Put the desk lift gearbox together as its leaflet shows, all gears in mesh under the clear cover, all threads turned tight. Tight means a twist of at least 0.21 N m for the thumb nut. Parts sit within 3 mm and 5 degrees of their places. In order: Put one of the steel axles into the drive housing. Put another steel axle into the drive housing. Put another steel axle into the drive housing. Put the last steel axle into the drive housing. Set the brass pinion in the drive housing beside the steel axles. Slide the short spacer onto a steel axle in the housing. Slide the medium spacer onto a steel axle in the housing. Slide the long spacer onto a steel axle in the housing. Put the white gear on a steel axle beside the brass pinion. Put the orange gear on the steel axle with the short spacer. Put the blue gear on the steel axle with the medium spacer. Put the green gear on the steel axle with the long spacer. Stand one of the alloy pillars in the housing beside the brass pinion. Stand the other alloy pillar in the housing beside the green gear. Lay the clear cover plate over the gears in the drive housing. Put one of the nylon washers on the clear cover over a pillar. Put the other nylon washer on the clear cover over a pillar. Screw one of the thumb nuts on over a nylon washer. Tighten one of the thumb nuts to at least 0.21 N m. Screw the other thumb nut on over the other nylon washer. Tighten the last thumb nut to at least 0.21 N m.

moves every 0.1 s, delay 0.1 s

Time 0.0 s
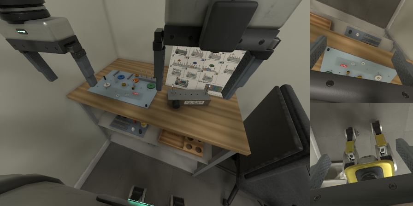C548 R519527285500600500598500481110e583505287 L448536305500600500402500519110e390484262 E511547

hold
R504501500
R509502501e511499495
R517505502e522496489
R526507502e531493482
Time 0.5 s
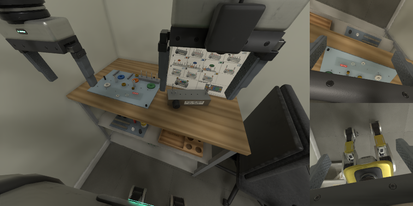C548 R522528286500600500598500481110e586505286 L448536305500600500402500519110e390483262 E511547

R531508502e536492476
R532508503e535492473
R527506502e527494477
R520504501e519497483
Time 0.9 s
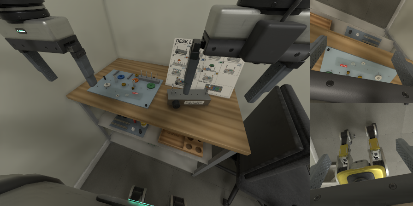C548 R535531287500600500598500481110e600502277 L448535305500600500402500519110e390484262 E511547

R511503501e510499491
Re504500497
hold
R500500500
hold
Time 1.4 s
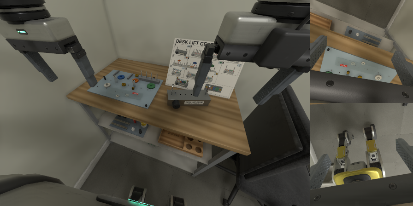C548 R539533287500600500598500481110e605502272 L448536305500600500402500519110e390484262 E511547

B504500506
B514500520
B526501538
R499501503 L499501502 B536502552
B540502559
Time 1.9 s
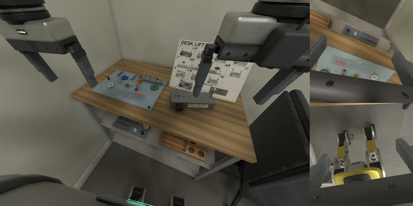C547 R539533287500600501598500481110e605502272 L448536305500600501402500519110e390484262 E511547

R499500501 B539502557
B532501548
B521501532
B508500512
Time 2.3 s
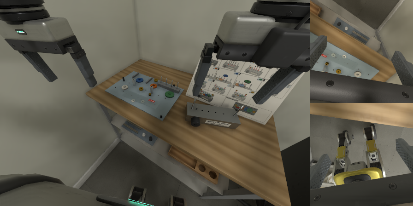C548 R539533287500600500598500481110e605501272 L448536304500600500402500519110e389484261 E511547

R501499497 L501499498 B500500495
B498500483
B499500473
L500501502 B500500463
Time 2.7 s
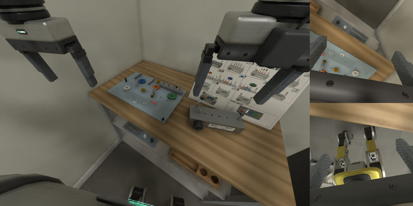C547 R539533287500600500598500481110e605502272 L448536304500600500402500519110e390484262 E511547

B501500454
L501500500 B501500445
B500500438
B500500432
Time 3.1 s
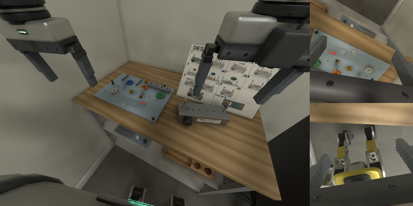C548 R539533287500600500598500481110e605502272 L448536305500600500402500519110e390483262 E511547

R501500499 B500500427
B500500423
L501500501 B500500420
B500500419
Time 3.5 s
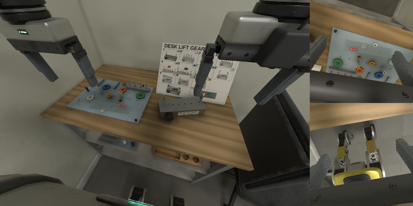C548 R539533287500600500598500481110e606502272 L448536305500600500402500519110e390483262 E511547

B500500420
B500500423
B500500427
B500500431
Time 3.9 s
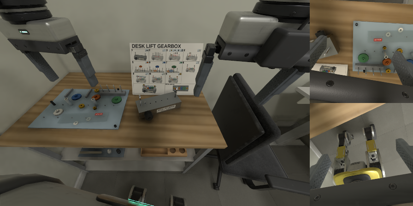C548 R539533287500600500598500481110e605502272 L448536305500600500402500519110e390483262 E511547

B500500437
B500500444
R499500500 L499500499 B500500453
B500500462
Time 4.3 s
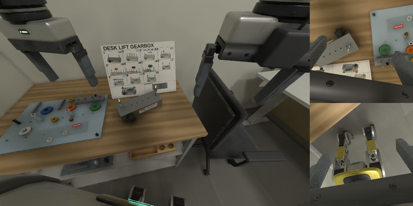C548 R539533287500600500598500481110e605502272 L448536305500600500402500519110e390483262 E511547

B500500472
B500500483
R499500501 L499500500 B500500493
hold
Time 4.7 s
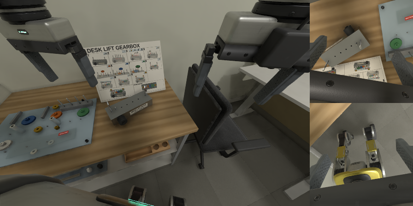C548 R539533287500600500598500481110e605502272 L448536305500600500402500519110e390483262 E511547

hold
hold
hold
E508499
E532496
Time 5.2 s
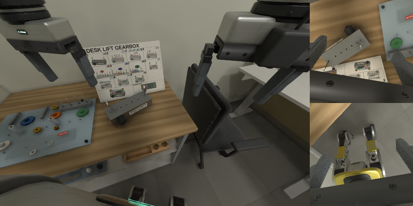C548 R539533287500600500598500481110e605502272 L448536305500600500402500519110e390484262 E511547

E565492
E594489
E607487
E600488
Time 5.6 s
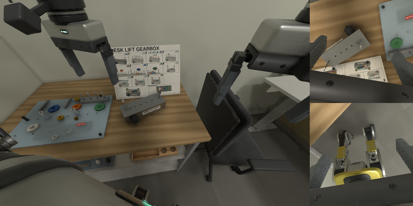C546 R551533278500600500592500460110e612502248 L466536314500600500408500539110e400484285 E523546

E574491
hold
hold
hold
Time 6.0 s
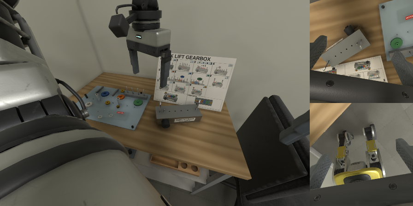C544 R565534257500600500572500431110e613503208 L498537321500600500428500569110e426485317 E544543

hold
hold
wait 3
L499500502500498500500
L498499506500495499500
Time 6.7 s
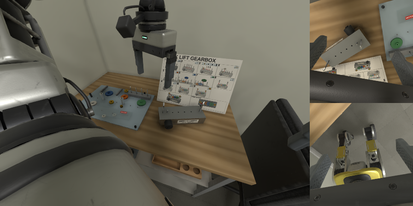C543 R566534255500600500571500429110e612503205 L500538321500600500429500571110e428485318 E545543

L497498511500491497500
L495498516501488496500e490506497
L492499520501485496500e488506495
L490499522500482496500e487509496
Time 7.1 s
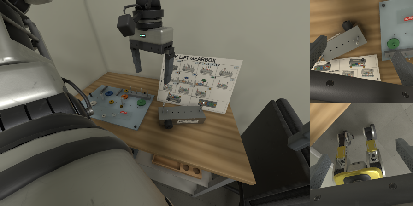C543 R566534255500600500571500429110e612503205 L499537325504600501421502561110e425487318 E545543

L488500526499479495500e485513497
L486502528498476494500e484516497
L484504530498474494500e484518498
L483506531497473494500e485521499
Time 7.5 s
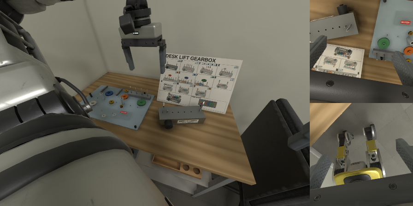C543 R566534255500600500571500429110e612503205 L494537336511599501407510534110e419493316 E545543

L482510532496471494500e486523499
L481515532495471495500
L482519531494471495500
L484523529493471496500e492529504
